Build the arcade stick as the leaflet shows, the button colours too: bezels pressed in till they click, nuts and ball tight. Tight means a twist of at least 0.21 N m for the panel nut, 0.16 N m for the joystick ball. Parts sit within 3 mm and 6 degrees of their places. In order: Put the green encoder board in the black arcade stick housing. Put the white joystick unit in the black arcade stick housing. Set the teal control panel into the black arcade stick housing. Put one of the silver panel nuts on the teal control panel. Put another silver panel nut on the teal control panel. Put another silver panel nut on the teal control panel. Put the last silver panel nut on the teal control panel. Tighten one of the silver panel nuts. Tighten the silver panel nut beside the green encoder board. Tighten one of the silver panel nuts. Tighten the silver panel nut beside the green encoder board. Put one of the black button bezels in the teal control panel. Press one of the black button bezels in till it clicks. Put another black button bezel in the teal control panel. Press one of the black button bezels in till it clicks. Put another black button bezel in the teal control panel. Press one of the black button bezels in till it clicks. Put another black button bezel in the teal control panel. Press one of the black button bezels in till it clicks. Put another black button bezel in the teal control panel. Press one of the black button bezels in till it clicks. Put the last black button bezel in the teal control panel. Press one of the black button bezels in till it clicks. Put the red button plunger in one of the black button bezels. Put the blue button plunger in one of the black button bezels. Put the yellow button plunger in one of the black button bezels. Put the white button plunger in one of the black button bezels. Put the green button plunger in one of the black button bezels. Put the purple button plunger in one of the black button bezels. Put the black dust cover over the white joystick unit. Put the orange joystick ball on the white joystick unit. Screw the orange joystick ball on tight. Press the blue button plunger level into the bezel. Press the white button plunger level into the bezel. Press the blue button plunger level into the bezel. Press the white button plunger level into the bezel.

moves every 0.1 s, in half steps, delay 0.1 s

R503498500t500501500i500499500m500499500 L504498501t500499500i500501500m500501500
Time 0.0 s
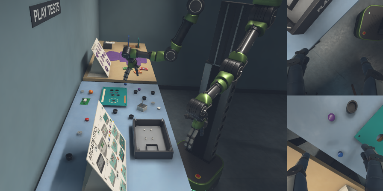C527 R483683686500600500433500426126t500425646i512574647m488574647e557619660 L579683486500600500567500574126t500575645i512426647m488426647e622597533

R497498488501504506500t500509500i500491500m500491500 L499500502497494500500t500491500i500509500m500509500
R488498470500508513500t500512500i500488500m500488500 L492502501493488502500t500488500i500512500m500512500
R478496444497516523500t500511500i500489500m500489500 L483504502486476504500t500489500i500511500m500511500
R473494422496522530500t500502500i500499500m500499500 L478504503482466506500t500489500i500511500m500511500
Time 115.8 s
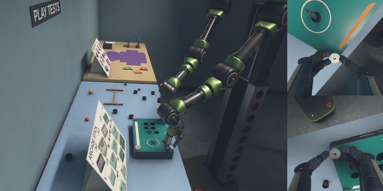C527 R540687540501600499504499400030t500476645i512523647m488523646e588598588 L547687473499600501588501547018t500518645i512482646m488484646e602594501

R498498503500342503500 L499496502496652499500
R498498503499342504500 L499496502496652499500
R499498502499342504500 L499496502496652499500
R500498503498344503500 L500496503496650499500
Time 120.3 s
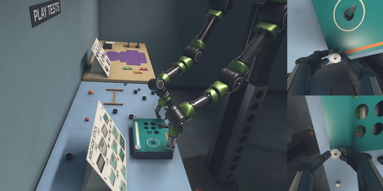C527 R541687540499600501401498516018t500482645i512516646m488517646e583601599 L547687473501600498507501600030t500524645i512477647m488477646e613602501

R500498500496650499500 L499496504502350504500
R500498500496650499500 L499496504502348504500
R500496500497652500500 L499498504501348506500
R500496503496652502500 L499496504499350504500
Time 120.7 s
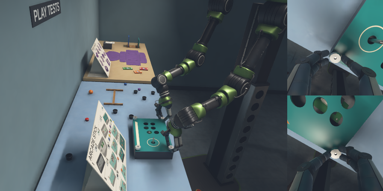C527 R540687540500600502446498584018t500482645i512516646m488517646e594609610 L546687473502600500430502571030t500524645i512477647m488477646e627610509

R500498503496648502500 L498496503499354504500
R500498503496642502500 L499496502499358504500
R500498503496628502500 L499496502498370506500
R502496501496612502500 L498496503498388506500
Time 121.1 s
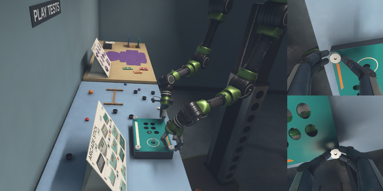C527 R540687540501600502523498597018t500482645i512516646m488517646e603613617 L547687473502600501400502499030t500524645i512477647m488477646e636614517

R502496501496582505500 L496496502496418505500
R502496501498548503500 L496496502
hold
L502498501499494502500
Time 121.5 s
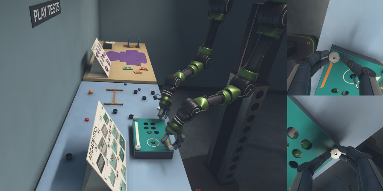C527 R540687540500600500556500583018t500482645i512516646m488517646e606614618 L546687473500600500407500465030t500524645i512477647m488477646e637614520

hold
hold
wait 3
L503498502
L505498504
